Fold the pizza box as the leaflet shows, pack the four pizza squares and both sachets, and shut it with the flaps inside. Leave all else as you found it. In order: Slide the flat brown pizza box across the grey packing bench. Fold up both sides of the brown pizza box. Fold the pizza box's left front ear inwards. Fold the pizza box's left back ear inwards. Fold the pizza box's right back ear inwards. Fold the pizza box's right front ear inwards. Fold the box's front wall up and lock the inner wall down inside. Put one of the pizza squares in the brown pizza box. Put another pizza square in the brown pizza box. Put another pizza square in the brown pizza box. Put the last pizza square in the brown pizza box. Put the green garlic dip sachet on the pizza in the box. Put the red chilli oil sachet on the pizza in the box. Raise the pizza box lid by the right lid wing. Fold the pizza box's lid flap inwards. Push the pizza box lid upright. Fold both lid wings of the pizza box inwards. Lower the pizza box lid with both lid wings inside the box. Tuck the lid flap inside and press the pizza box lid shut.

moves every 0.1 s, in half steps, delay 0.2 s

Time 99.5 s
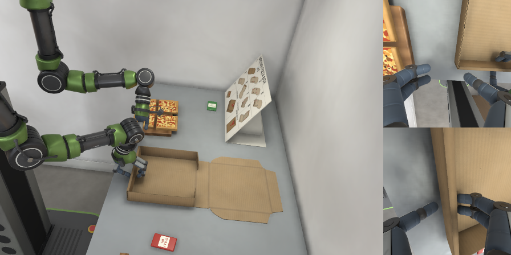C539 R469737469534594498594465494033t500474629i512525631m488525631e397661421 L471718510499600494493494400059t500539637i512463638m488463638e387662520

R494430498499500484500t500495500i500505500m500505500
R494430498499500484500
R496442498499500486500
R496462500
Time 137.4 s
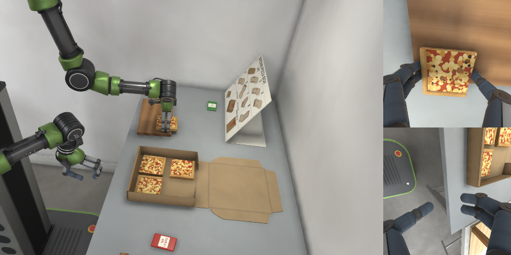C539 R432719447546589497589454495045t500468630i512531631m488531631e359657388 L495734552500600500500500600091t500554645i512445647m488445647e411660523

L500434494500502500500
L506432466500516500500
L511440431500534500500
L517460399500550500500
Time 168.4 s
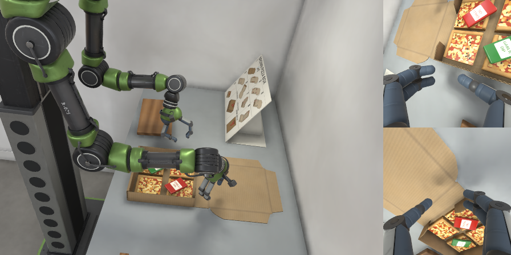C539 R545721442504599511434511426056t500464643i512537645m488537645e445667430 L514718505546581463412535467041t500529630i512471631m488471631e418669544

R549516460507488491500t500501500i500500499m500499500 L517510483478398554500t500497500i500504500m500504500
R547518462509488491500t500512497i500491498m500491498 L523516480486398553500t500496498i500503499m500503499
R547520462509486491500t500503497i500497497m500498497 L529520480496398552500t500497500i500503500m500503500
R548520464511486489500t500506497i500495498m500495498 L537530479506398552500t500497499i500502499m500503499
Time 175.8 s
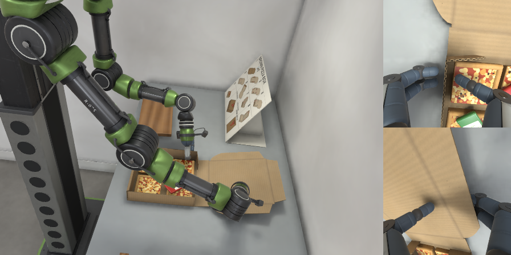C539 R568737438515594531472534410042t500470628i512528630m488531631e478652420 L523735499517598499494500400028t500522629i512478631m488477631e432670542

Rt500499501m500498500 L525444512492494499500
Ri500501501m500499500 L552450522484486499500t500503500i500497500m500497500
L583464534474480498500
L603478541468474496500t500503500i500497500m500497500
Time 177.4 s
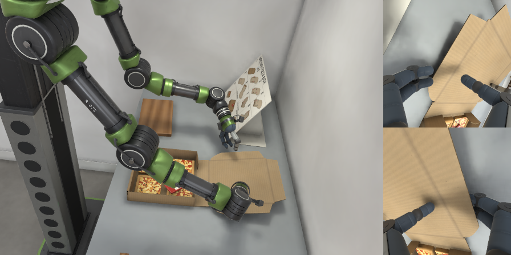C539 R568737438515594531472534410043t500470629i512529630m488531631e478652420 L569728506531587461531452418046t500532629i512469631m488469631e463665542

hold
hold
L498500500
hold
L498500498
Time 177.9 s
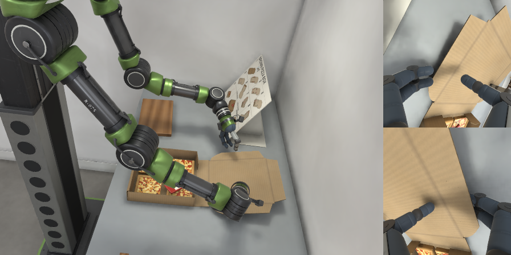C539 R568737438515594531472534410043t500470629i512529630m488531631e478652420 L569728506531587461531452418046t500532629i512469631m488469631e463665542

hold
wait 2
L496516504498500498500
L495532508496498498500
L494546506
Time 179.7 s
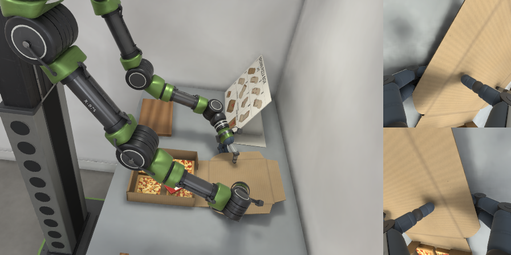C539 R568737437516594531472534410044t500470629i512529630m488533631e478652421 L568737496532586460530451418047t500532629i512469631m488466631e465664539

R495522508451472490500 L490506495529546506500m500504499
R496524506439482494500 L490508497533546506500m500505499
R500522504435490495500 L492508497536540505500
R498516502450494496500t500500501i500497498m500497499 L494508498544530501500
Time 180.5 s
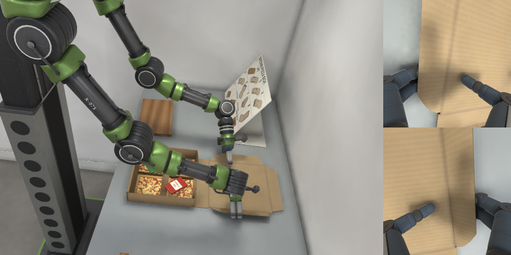C539 R568742438520598494493495400043t500471626i512532633m488531631e474655429 L565741495518597486498486401046t500533629i512467632m488470630e475659534

Ri500495497m500498499 L502502502t500500501
R496500500t500499501i500496497m500499499 Li500504497m500500499
Rt500498502
Lt500500502i500505496
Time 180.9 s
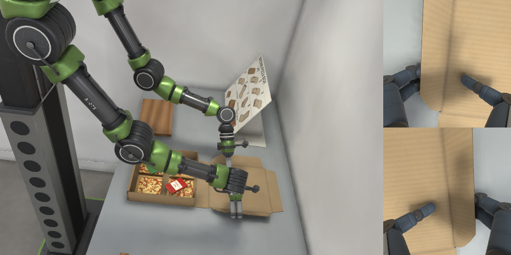C539 R568742438520598493493494400042t500472627i512532633m488530631e475655429 L566742495521598504496505400046t500532628i512467632m488470631e476658531

Ri500497498 Lt500500503
R496498502488502501500t500498502 L500502498512498499500i500506496
R498496502476504502500 L501498492524496498500t500500503i500506495m500500499
R498492506464508503500 L503496484536494497500t500500503
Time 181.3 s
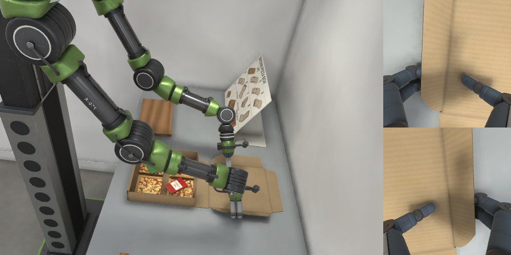C539 R568742438520598493493494400042t500471627i512532633m488530631e475655429 L566742495521598505496505400047t500532628i512467632m488470631e476658531

R501492512458508501500m500499499 L505494482544492497500
R501488518470506500500 L502492478t500503504i500507495
R500484524494500498500m500499499 L498488476510498499500t500505504
R500480530518496497500t500495503i500496497 L496486474484504501500t500507504
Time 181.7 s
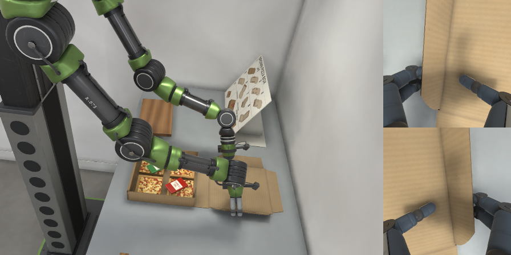C539 R568741438518596476489478403041t500473627i512532633m488531631e474655433 L567741493521596521499521402043t500528628i512467631m488468631e478656525

R498478534532492498500 L492482473468508500500t500509504
R499478536536492497500 L490482473460510501500t500509502i500508496
R497484538536492497500t500498500i500495497m500496499 L492484471456510501500t500504500m500504499
R497490536532494498500i500493497m500494499 L494488470454510503500t500499498i500509497
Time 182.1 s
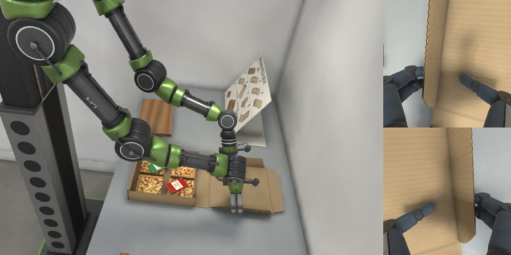C539 R568739442519597485491486401049t500470629i512536633m488535632e473656432 L567739490521597513497514401049t500533632i512467630m488466630e476658527

R499498536526494498500t500499500i500492497m500493498 L494490470454510503500t500497497m500506499
R499504534522496498500i500490497m500491498 L494494472454510503500t500497498i500510498m500507499
R500506530518496497500i500490496m500489497 L492498475458510503500m500509498
R498512526514498497500i500489496m500487497 L492504477462508503500m500511498
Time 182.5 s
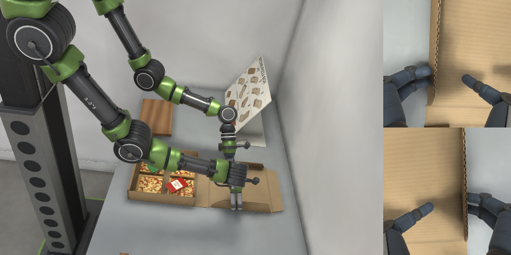C539 R568738447520598502495503400052t500468629i512537632m488538632e474655430 L566737486520597489492491401051t500533630i512468629m488463631e477658531

R498518524512498499500i500489497m500485497 L492512479468506502500i500502501m500513498
R497520520i500491499m500487498 L495516482476504502500i500495503m500510500
Ri500495500m500490499 L495518490484502501500i500493503m500504501
Ri500498500m500494499 L496516494m500500502
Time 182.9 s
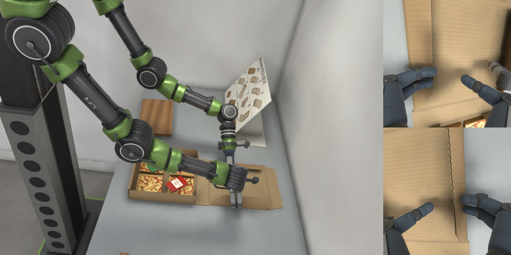C539 R568740450521597509496510401044t500468629i512528628m488530629e476654430 L565737481518594470487472405041t500532630i512476628m488473628e480656532

Ri500500501m500497500
R496496500i500505502m500505501 Lm500496501
Ri500506502m500507502 Lm500496501
R498492496502500500500m500507501 Lm500495501
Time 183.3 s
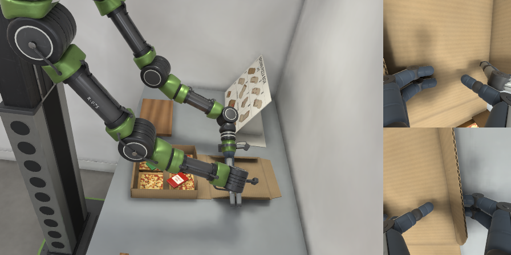C539 R568741452521597510496511401039t500468629i512525629m488523629e476654430 L566740480517592466487468406043t500532630i512469631m488475630e482655532

R497486492504500500500m500504501 L496500500498500500500m500494501
R499480486498500500500 L496500502506498500500m500493501
R496480478486502501500 L498498502520496499500
R498484472474504502500 L498494504532494498500m500493502
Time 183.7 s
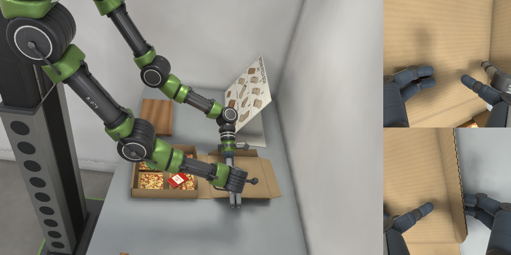C539 R568740451521597511496513401045t500468629i512531630m488530630e475655430 L565740480517592465487467406044t500532630i512469631m488473630e482655532

R498490466470506502500 L501490508540492497500m500494502
R497496462470506500500 L501486516540490497500m500497501
R497502460474506500500 L502486524536490497500m500501500
R498506468480504499500 L502488530532492498500m500503499
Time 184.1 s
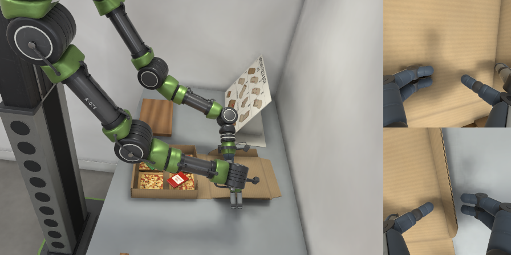C539 R568738446520598499494500400046t500468629i512531630m488531631e473656431 L566739481519596481490483402048t500532630i512469631m488466631e478657529

R497504480 L503492536530494498500
L503500536526496498500
L501506536522496498500
L498492530516496499500
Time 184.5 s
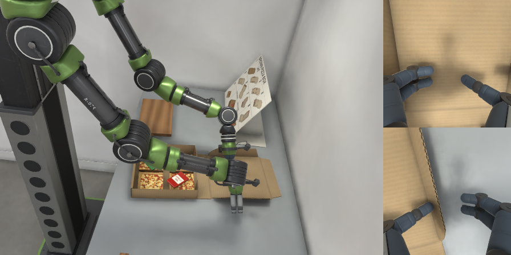C539 R568739441520597489492490401046t500468629i512531630m488531631e472656431 L566738487520598500494501400046t500532630i512469631m488468631e476658528

L492464525
L475436518502500498500
L451420516496502498500
L419428512488504499500
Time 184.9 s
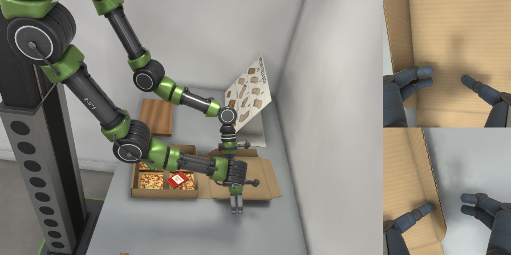C539 R568739441520597488492490401046t500468629i512531630m488531631e472656431 L566736491521597508496509401046t500532630i512469631m488469630e473659529

L386448508482504499500
L360470504476506500500
L348484503472508498500
L342488502470508498500
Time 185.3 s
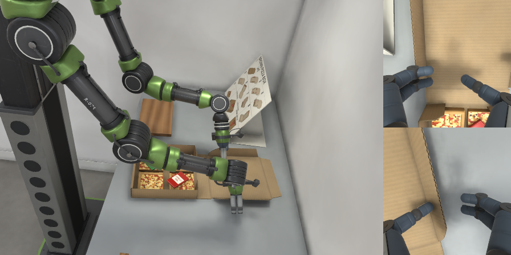C539 R568739441520597488492490401046t500468629i512531630m488531631e472656431 L554725493522598502494503400046t500532630i512469631m488469630e456667535

L342490502470508498500
L342490500468508500500
L342490500468508500500
L342490500468508500500
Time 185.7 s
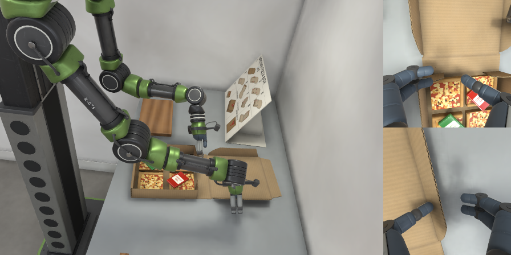C539 R568739441520597488492490401046t500468629i512531630m488531631e472656431 L529723493523596485490487401046t500532630i512469631m488469630e431670542

L342490500470508498500
L344490499470506498500
Rt500501500 L348490499470506498500
L366498500474506500500
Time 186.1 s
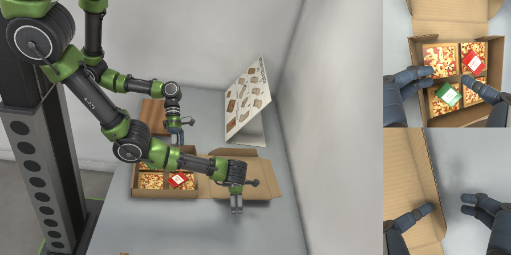C539 R568739441520597488492490401046t500468629i512531630m488531631e473656431 L504721493522592468486471405046t500532630i512469631m488469630e407667548

L394512500478506500500
L430520499
L462518499
hold
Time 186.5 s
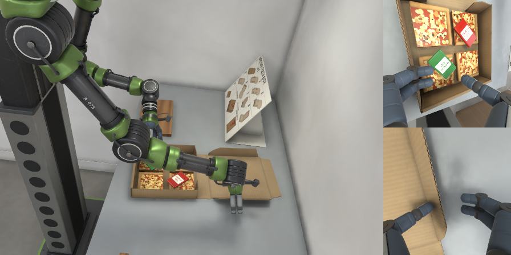C539 R568739441520597488492490401046t500468629i512531630m488531631e473656431 L484721492522587455483458411046t500532630i512469631m488469630e391660550

L494502500498500500500
hold
L498500500
hold
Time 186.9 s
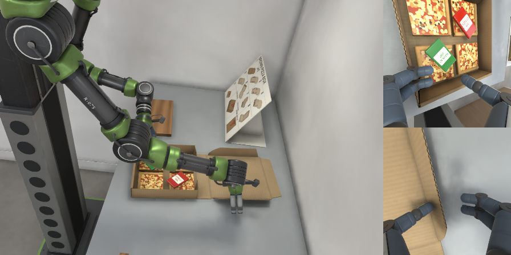C539 R568739441520597488492490401046t500468629i512531630m488531631e473656431 L481723492522586453482456412046t500532630i512469631m488469630e390660550

hold
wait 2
R500500498
hold
Rt500499500
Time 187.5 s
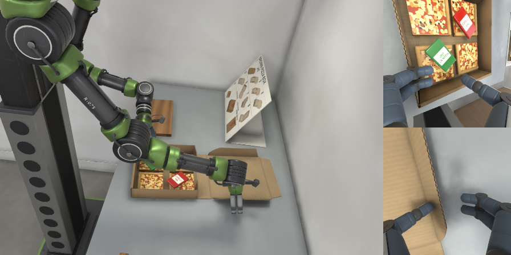C539 R568739441520597488492490401046t500468629i512531630m488531631e473656431 L481723492522586453482456412046t500532630i512469631m488469630e390660550

hold
hold
R501498512496498500500t500502500i500499500m500499500 L489506517500488500500
R504498524494496500500t500505498i500497499m500497499 L480512532500478500500
R507496536490492501500 L478518532500478500500
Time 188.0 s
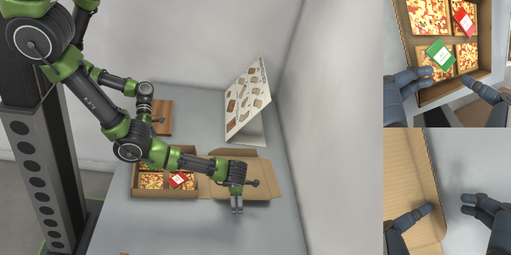C539 R568739441520597488492489401046t500467629i512531630m488531631e473656431 L481723493522586453483456412046t500532630i512469631m488469630e390660550

R507494538490492501500t500504499i500497499m500497499 L486520521
R507494540488490499500t500503500i500497500m500497500 L495518508
R509496537490490499500t500503502i500496501m500496501 L496518502
R508496531492492499500t500503502i500496501m500496501 L496516500m500497502
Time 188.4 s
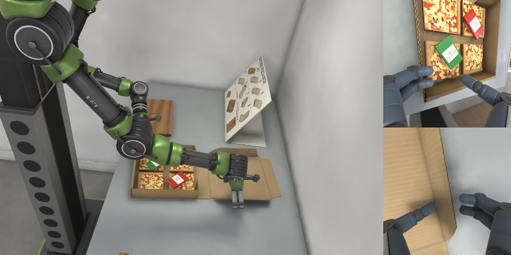C539 R569738446520597484496484401037t500473628i512527630m488527630e475654434 L479726497527585456491456411045t500532630i512469631m488472629e384657549

R506498522494494500500t500504501i500500501m500501501 Lm500495504
Rt500500499i500499500m500500499 Lm500493505
R500498506t500502498i500497499m500498499 Lm500492506
Rt500505497i500494497m500495498 Lm500490506
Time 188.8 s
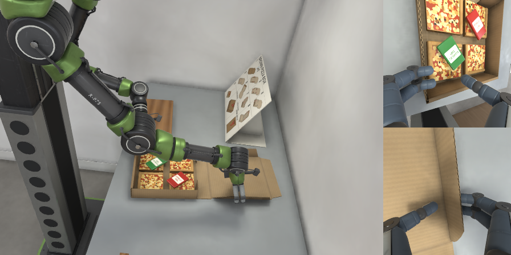C539 R571738450521596480500480402033t500476629i512527631m488526631e477653437 L479726497527586457492457410043t500532630i512469631m488474627e385657549

Rt500505498i500495498 Lm500489506
Rt500504498i500495498m500496499 Lm500488506
Rm500497499 Lm500487506
Rt500504499i500494499m500494499 Lm500486506
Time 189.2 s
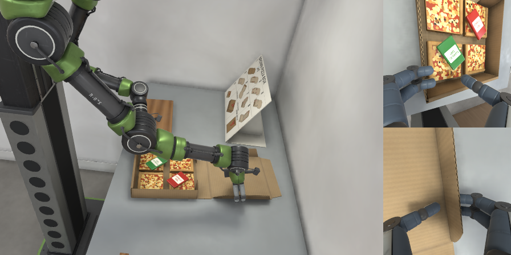C539 R571738451521596480501480402025t500481626i512523630m488522629e478653437 L479726497526586457492458410044t500532630i512469631m488474628e385657549

Rt500504499i500494499 Lm500486507
Rt500504500m500495499 Lm500485507
Rt500503500i500495499m500496499 Lm500484506
Rt500503500i500495499m500496499 Lm500484506
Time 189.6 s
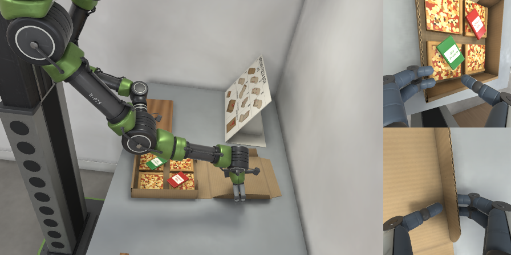C539 R571738450521596480501480402016t500485625i512519629m488518629e478653437 L479726497526586457492458410044t500532630i512469631m488473630e385657549

Rt500501501i500497500m500497500 Lm500483506
Rt500501500i500497499m500497500 Lm500482506
Rt500500501i500498500m500498500
Rt500501499i500497499 Lm500481506
Rt500502499m500498499
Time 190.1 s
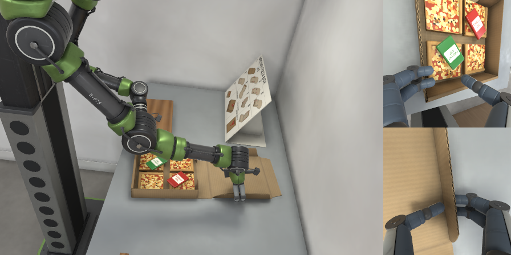C539 R571738450521596480501480402011t500487626i512516629m488515629e478653437 L478726497526587457492458410045t500532630i512469631m488472630e385657549

Rt500504499i500495499m500495499 Lm500480505
hold
Ri500495499 Lm500479505
Rt500501501m500497500 Lm500479505
Rt500501500i500497499m500497499 Lm500479505
Rt500502500i500497499m500497499 Lm500478505
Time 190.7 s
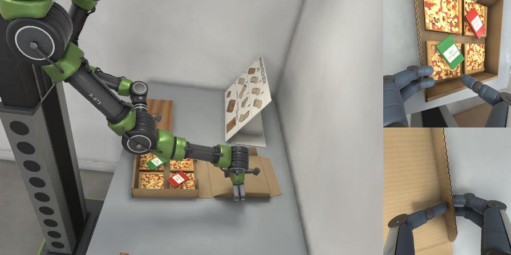C539 R571738450521596480501480402004t500491625i512512629m488511628e478653437 L478726497526587457492458410045t500532630i512469631m488471631e384657549

Rt500503499i500496499m500496499
Ri500496499m500496499 Lm500478505
Rt500503500i500496499m500496499 Lm500477505
Ri500496499m500496499
Rt500503499i500495498
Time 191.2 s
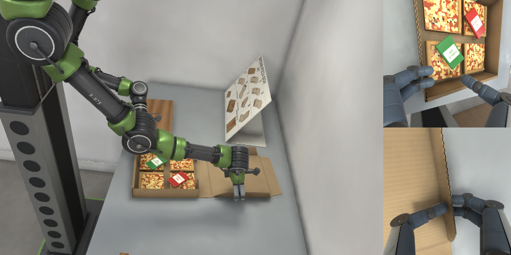C539 R571738450521596481501480402000t500493626i512510630m488509629e478653437 L478726497527587457492458410045t500532630i512469631m488471631e384657549

Rt500504499m500495498 Lm500476504
hold
Ri500495498
Rt500504498i500494498m500494498
Ri500494497m500494497 Lm500476504
hold
Lm500475504
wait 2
R496488500499500492500
R490474501499500482500 Lm500475504
R480452501499500466500
R470432500501500454500 Lm500474504
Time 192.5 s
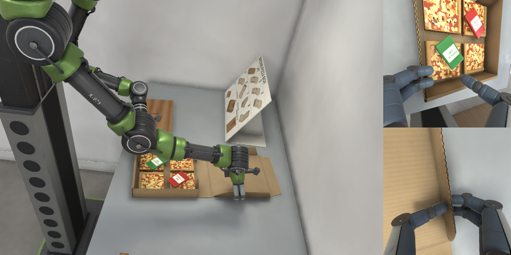C539 R571738450522596481500480402000t500493627i512510630m488509630e477653437 L478726497527586457492458410046t500532630i512469631m488470630e384657550

R452418500502500440500
R436410499503500430500
R418412498502500424500
R406418499504500421500
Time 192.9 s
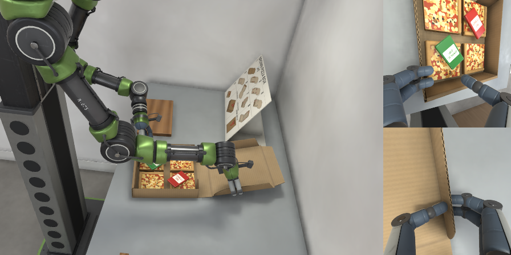C539 R567727450546587481495482402000t500493627i512509630m488509630e451666435 L478725497526587457492458410046t500532630i512469631m488470630e384657550

R396430500504500421500 Lm500475505
R390444500504500423500
R400462497501500434500
R413478496500502446500t500505497i500495498m500494496
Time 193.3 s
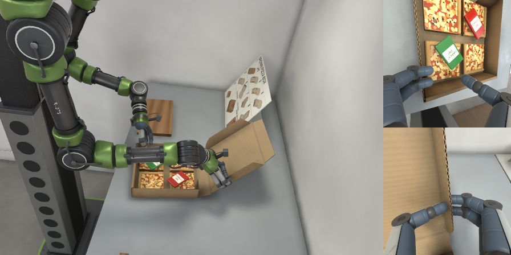C539 R553714450578561484489488401000t500493627i512509629m488509630e419670431 L478725497527587458492458410046t500532630i512469631m488469631e384657550

R427492495501502454500i500496499
R434500497501502460500 Lm500476505
R434508497501502464500m500493496
R434514497500502468500
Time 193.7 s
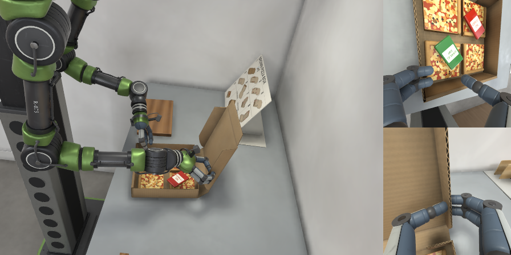C539 R540709449593534485486493401000t500494627i512509629m488509630e402668429 L478725497527586457492458410046t500532630i512469631m488468631e385657550

R436518497500502472500 Lm500477505
R438518497500502472500
R440518496500502474500
R442518496500502476500
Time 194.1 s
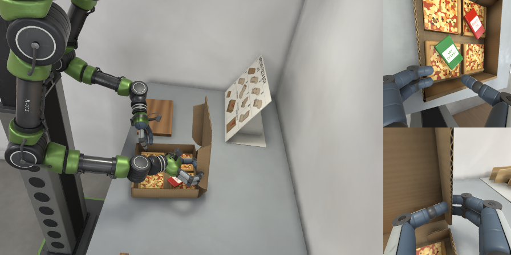C539 R530710449597518484485497401000t500494626i512509630m488509631e395665427 L478725497527586458492458410046t500532630i512469631m488468631e385657550

R454514495501502482500
R466512497499502488500t500503499m500492494 Lm500478505
hold
R498504500500500500500
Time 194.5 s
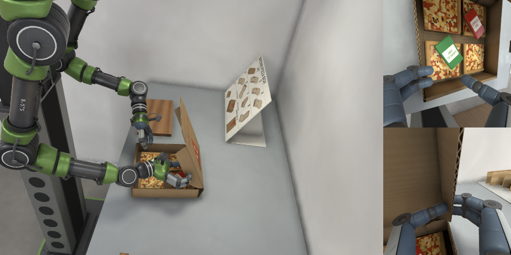C539 R521711448599506484484499401000t500494626i512509630m488509632e391664425 L478725497527586458492458410046t500532630i512469631m488468631e385657550

R524494504501500510500
R551484506500500522500
R571482507498500530500 L498512500m500478505
R581482504498500532500 L498504500
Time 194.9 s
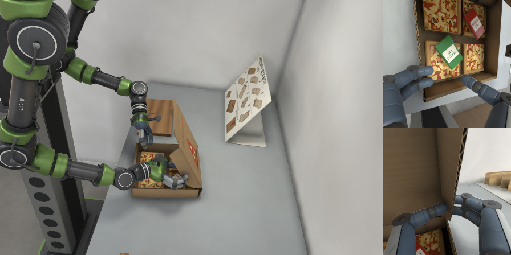C539 R520712448599505484484499401000t500494626i512509630m488509631e391664425 L478725497527586457492458410046t500532630i512469631m488469631e385657550

R582490502499502534500 L498490502m500479505
R585496504499502534500 L500478502
R583506504499502540500 L518466499502506494500m500484502
R580514502497502544500 L541456491509512485500m500492500
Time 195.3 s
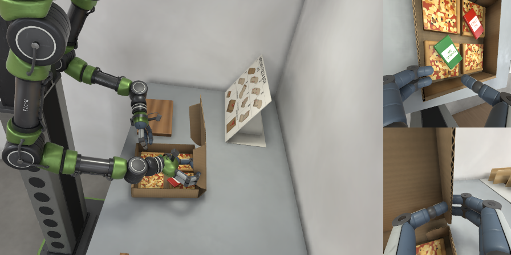C539 R534709449596523485485495401000t500494627i512509630m488509630e399667428 L478724497526586457492458410050t500532630i512469631m488461634e384657549

R560516500499502538500 L573440485520522476500m500506498
R536512497 L599426479528528468500m500516496
L618414473535534461500m500517496
R502504498 L630406470539538457500m500512497
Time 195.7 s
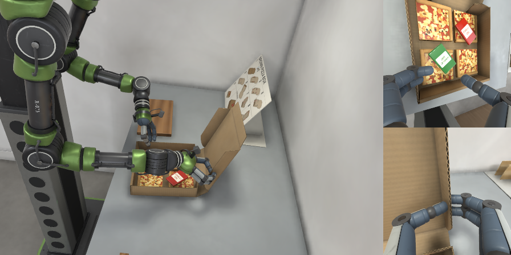C539 R546711450589542484486491401000t500493627i512509631m488508629e410669430 L485717496530587460482464408054t500532630i512469631m488454635e390660551

L636400470541540457500
L640398470543540455500
L642398470543540455500
L642400470543540455500
